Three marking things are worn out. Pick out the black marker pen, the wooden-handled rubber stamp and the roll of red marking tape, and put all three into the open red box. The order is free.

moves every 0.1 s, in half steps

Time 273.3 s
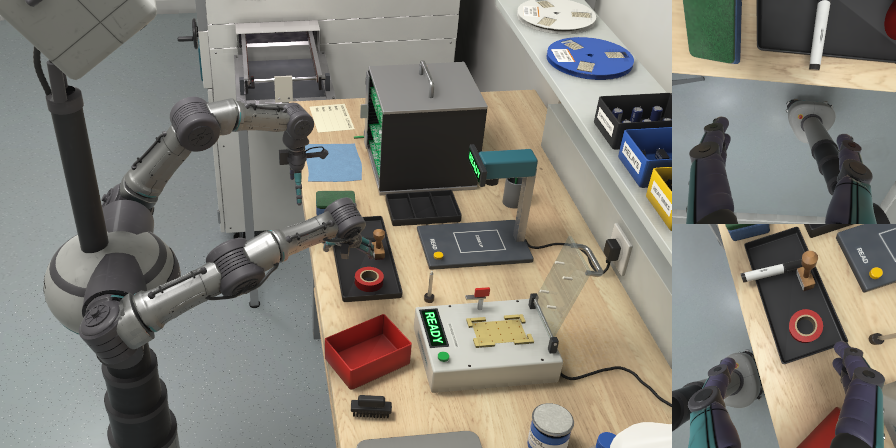C537 R508771591511584553598500480080t500454596i508545596m492545596e455741541 L479768642500600500512500401083t500550596i508451597m492451597e430714618

R541526548519570492500
R536530545516566490500
R529532534514556489500
R519532524513544490500
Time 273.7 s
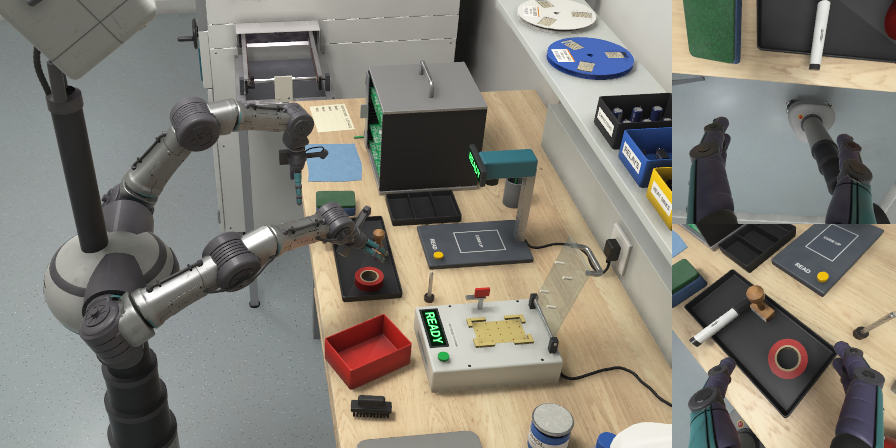C537 R516778600542575551577500436080t500454596i508545596m492545596e453743547 L479768642500600500512500401083t500550596i508451597m492451597e430714618

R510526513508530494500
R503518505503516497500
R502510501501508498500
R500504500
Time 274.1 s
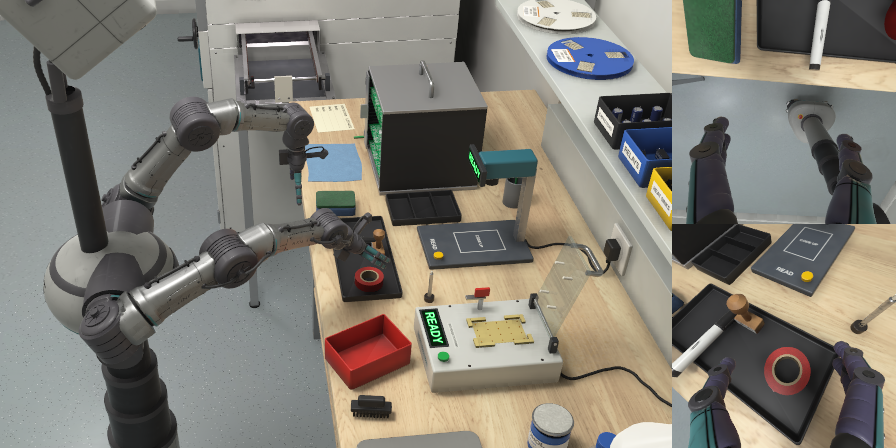C537 R518782602552572546566500425080t500454596i508545596m492545596e451744550 L479768642500600500512500401083t500550596i508451597m492451597e430714618

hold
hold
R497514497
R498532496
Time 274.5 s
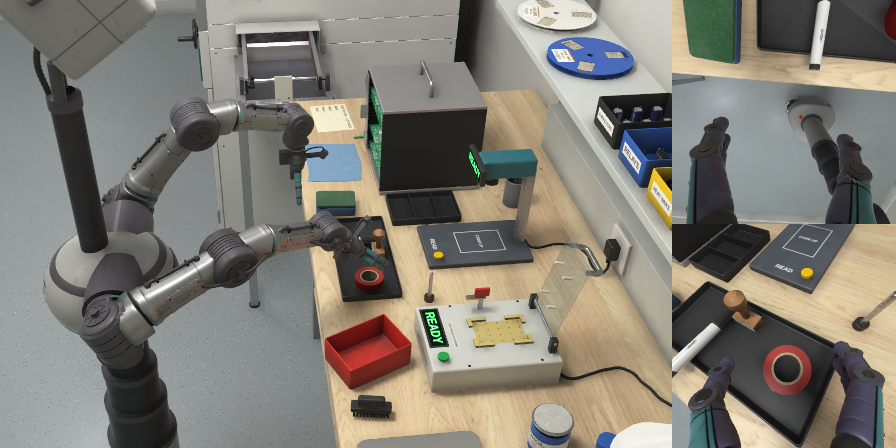C537 R518784602552572546566500425080t500454596i508545596m492545596e451743550 L479768641500600500512500401083t500550596i508451597m492451597e430714618

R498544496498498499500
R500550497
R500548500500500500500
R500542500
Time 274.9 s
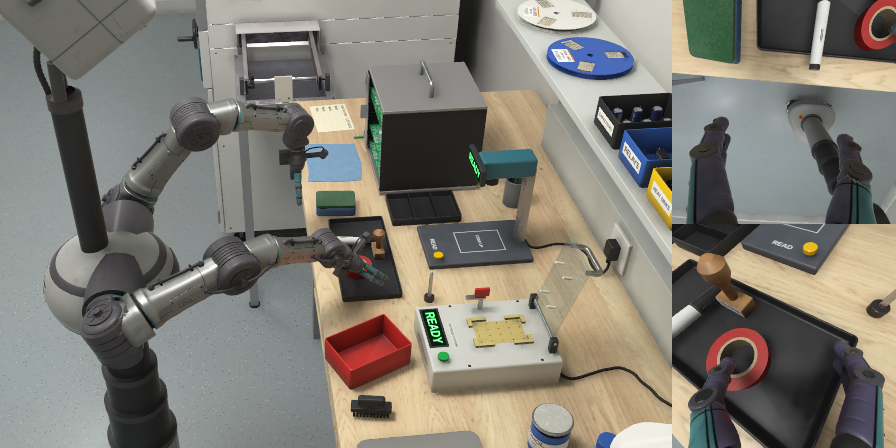C537 R518795602552572546567500426080t500454596i508545596m492545596e452748550 L479768641500600500512500401083t500550596i508451597m492451597e430714618

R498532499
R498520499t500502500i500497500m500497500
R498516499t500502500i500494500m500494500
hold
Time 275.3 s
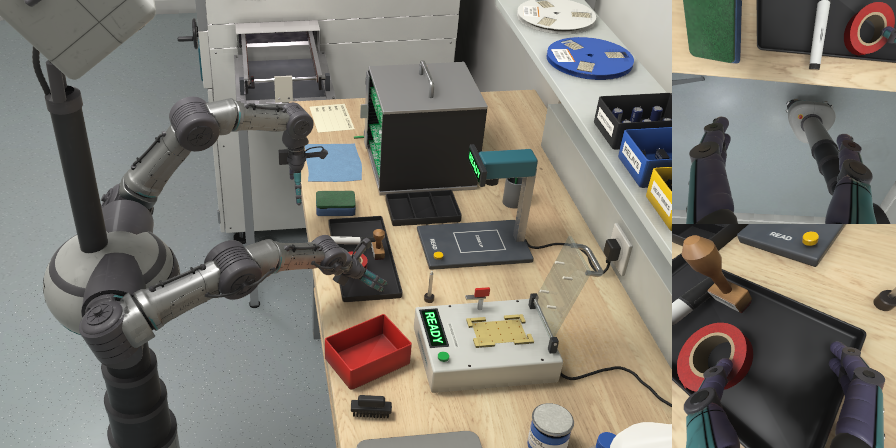C537 R518797601552571547566501425078t500452594i508541597m492541597e453750550 L479768641500600500512500401083t500550596i508451597m492451597e430714618

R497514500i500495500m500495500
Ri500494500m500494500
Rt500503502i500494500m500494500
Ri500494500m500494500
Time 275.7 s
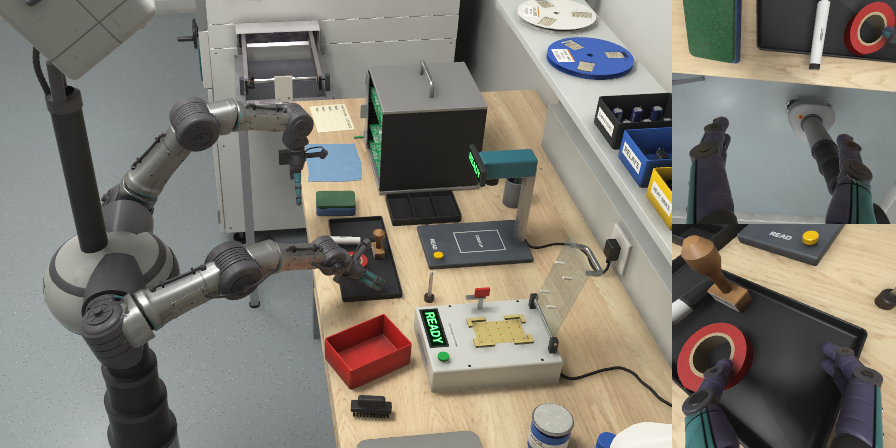C537 R518798601552571548566502425071t500452595i508535597m492535597e453750549 L479768641500600500512500401083t500550596i508451597m492451597e430714618

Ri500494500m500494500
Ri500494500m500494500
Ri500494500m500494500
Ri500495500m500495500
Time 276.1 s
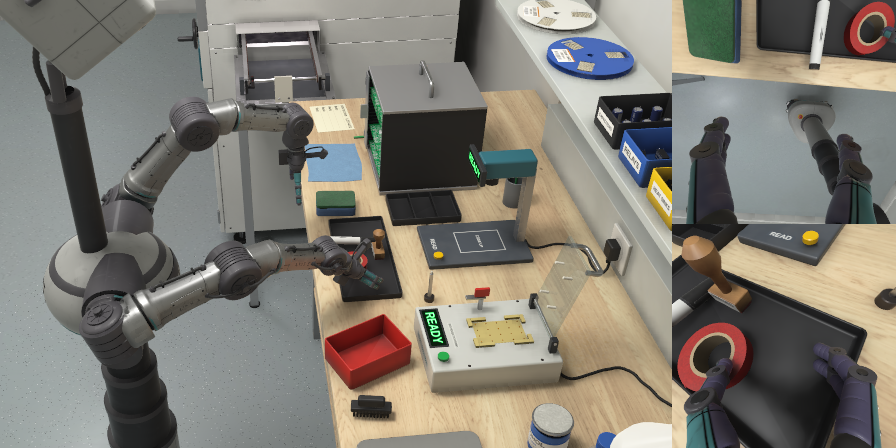C537 R518798601552571548566502425065t500452595i508528596m492528596e453750549 L479768641500600500512500401083t500550596i508451597m492451597e430714618

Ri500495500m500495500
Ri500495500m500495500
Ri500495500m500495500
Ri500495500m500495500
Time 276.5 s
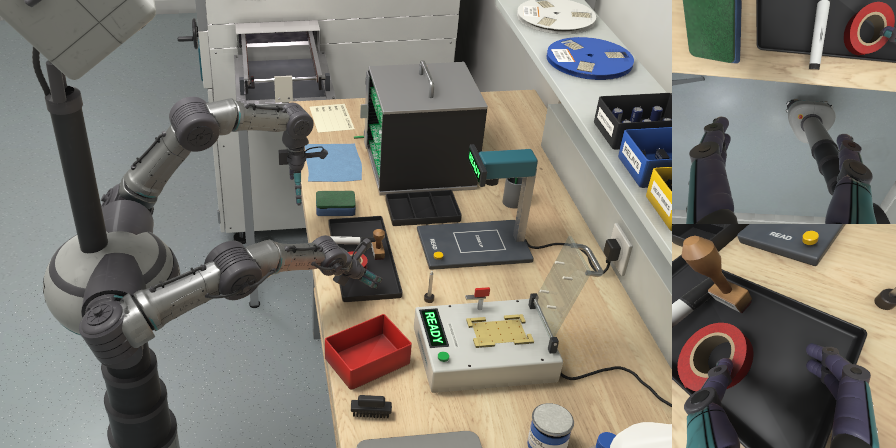C537 R518797601552571548566502425059t500452595i508523597m492523597e453750549 L479768641500600500512500401083t500550596i508451597m492451597e430714618

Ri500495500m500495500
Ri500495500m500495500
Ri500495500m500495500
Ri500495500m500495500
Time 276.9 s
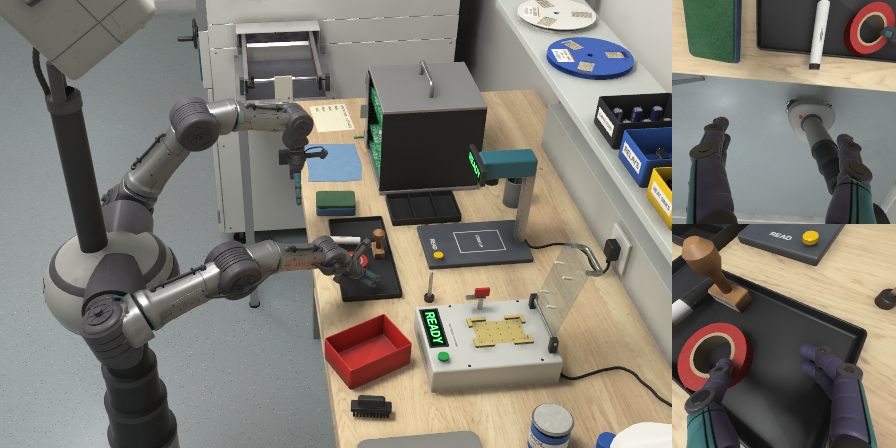C537 R518797601552571548566502425054t500452595i508517597m492517597e453750549 L479768641500600500512500401083t500550596i508451597m492451597e430714618

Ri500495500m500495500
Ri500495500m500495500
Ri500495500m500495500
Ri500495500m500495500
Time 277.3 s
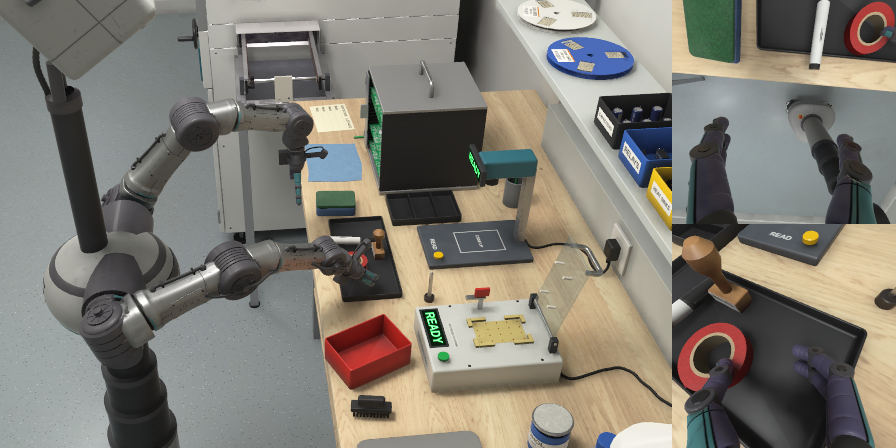C537 R518797601552571548566502425048t500452595i508511597m492511597e453750549 L479768641500600500512500401083t500550596i508451597m492451597e430714618

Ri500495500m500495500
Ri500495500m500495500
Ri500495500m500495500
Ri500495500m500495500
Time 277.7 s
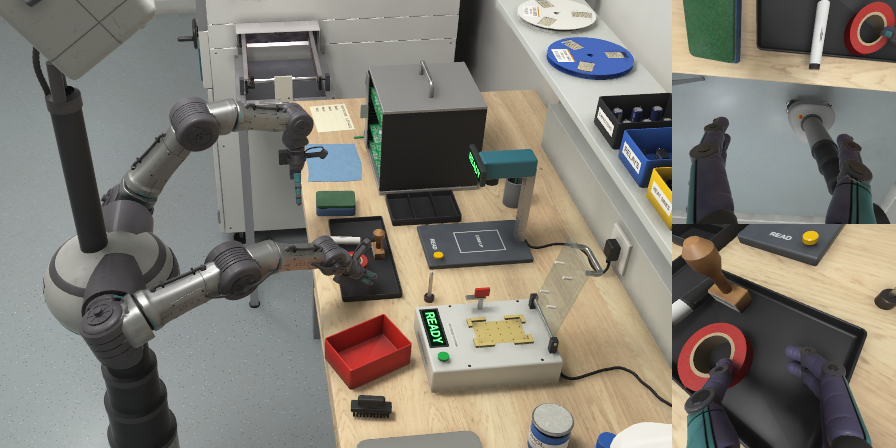C537 R518797601552571548566502425043t500452595i508506597m492506597e453750549 L479768641500600500512500401083t500550596i508451597m492451597e430714618

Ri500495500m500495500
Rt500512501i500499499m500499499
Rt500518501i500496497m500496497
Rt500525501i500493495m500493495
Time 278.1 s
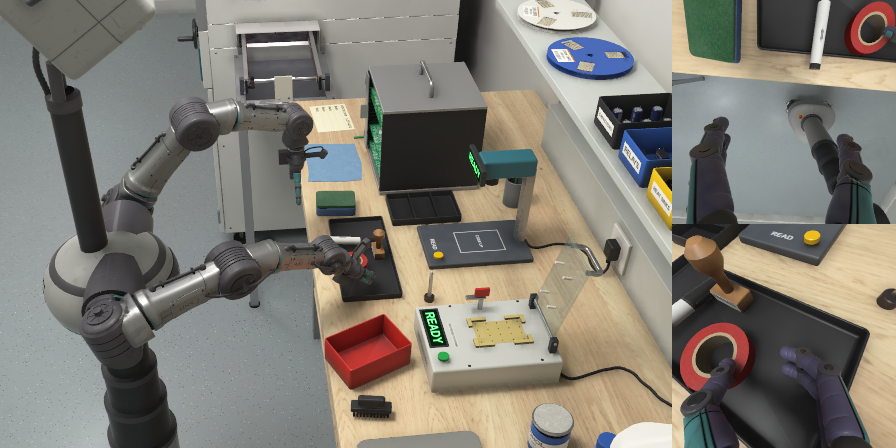C537 R517798602552571548566502425034t500456595i508502595m492502595e453750549 L478768642500600500512500401083t500550596i508451597m492451597e430714618

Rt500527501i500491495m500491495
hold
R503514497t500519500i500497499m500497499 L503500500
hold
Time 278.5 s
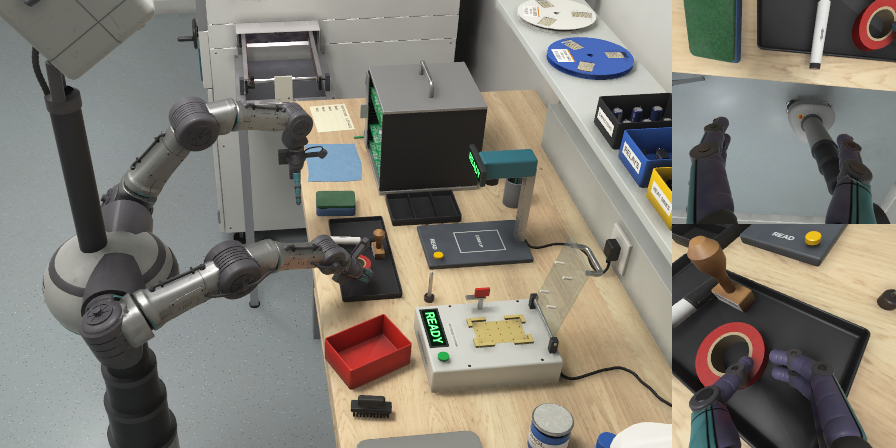C537 R517797602552571548567502425013t500470596i508495591m492495591e453750550 L478768642500600500511500401083t500550596i508451597m492451597e430714618

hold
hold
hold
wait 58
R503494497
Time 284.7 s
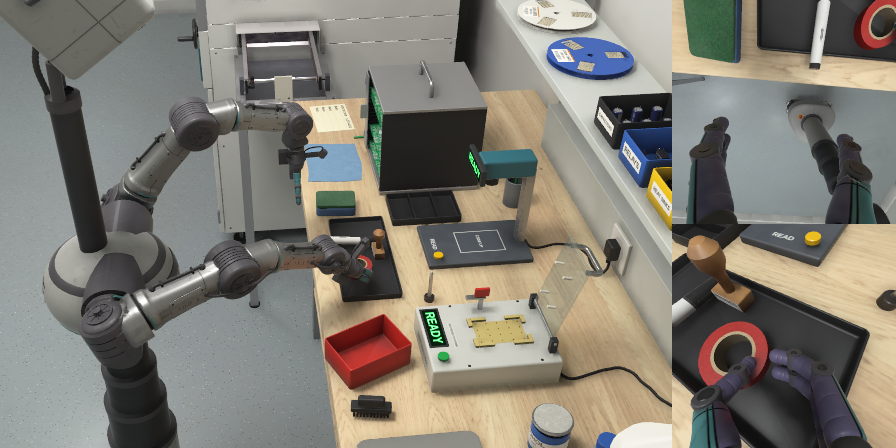C537 R517797602552571548567501425012t500472595i508495592m492495592e453750550 L478768641500600500511500401083t500550596i508451597m492451597e430714618

R501474498t500504501i500511504m500511504
R498460506t500489502i500531508m500531508
R489456514500498497500t500479501i500540506m500540506
R482470529t500482499i500538501m500538501e496490502
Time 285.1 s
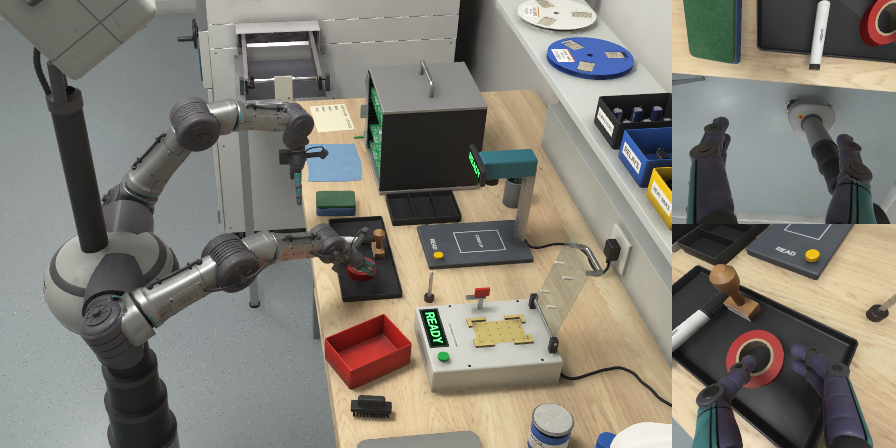C537 R517790603552572547567500426040t500467598i508518599m492518599e451746550 L479768642500600500512500401083t500550596i508451597m492451597e430714618

R478488539501498498500e500508503
R480496538t500496499e499516507
R481498533t500501500i500503499m500503499e498518506
R488500518t500498500i500503499m500503499
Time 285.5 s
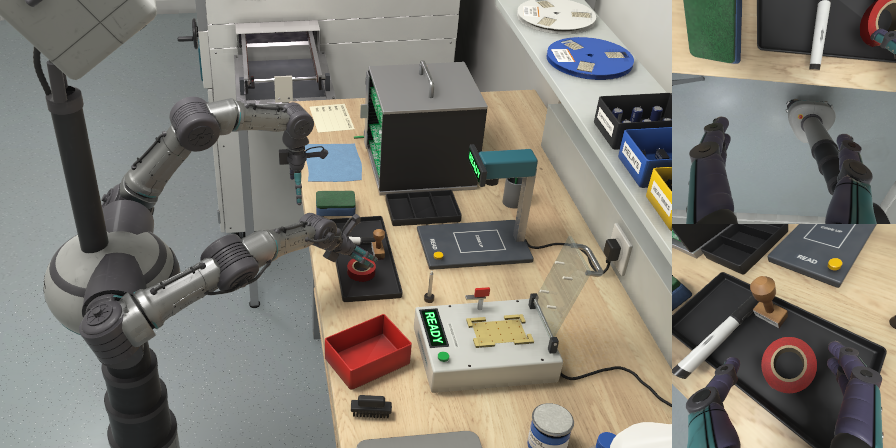C537 R512789611552571548568500426072t500458596i508541597m492541597e451749551 L479768642500600500512500401083t500550596i508451597m492451597e430714618

Rt500496500i500504500m500504500
hold
hold
hold
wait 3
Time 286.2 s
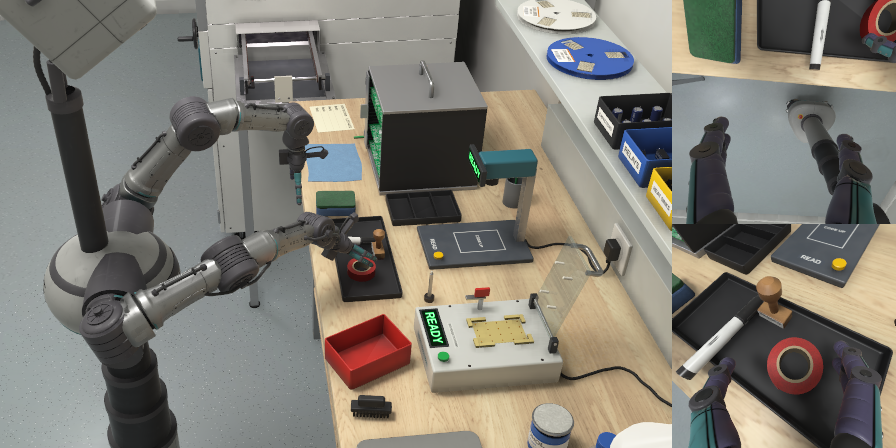C537 R512789612552571548568500426080t500454596i508545597m492545597e451749552 L479768642500600500512500401083t500550596i508451597m492451597e430714618

R508506494
R516514487501500498500
R513518490
R504518495
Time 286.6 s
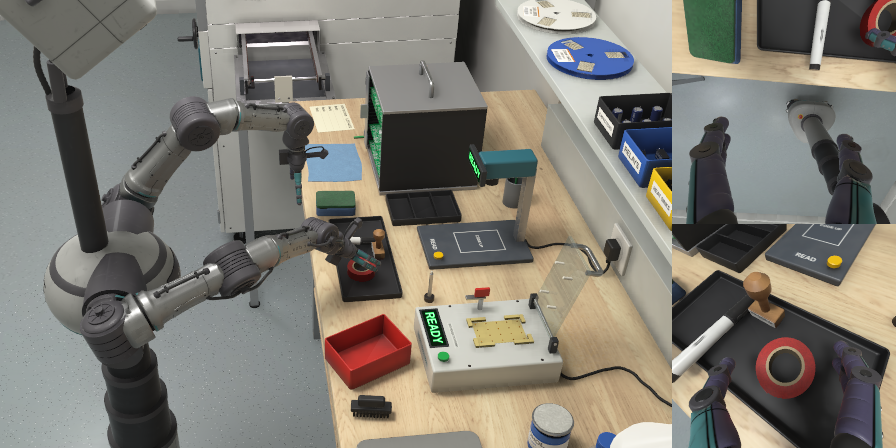C537 R514791610552570548568500426080t500454596i508545597m492545597e452752551 L479768642500600500512500401083t500550596i508451597m492451597e430714618

R500532500
R500544500t500502500i500499500m500499500
R500534500t500506500i500496500m500496500
hold
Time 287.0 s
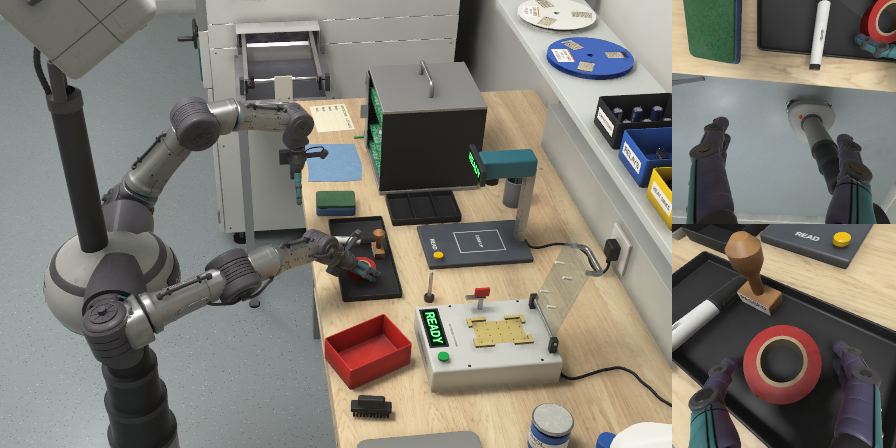C537 R514799610552570548568500426077t500456596i508544597m492544597e452756552 L479768642500600500512500401083t500550596i508451597m492451597e430714618

R497502500t500504500i500496500m500496500
Rt500502500i500496500m500496500
R500500500t500502500i500496500m500496500
Rt500502500i500496500m500496500
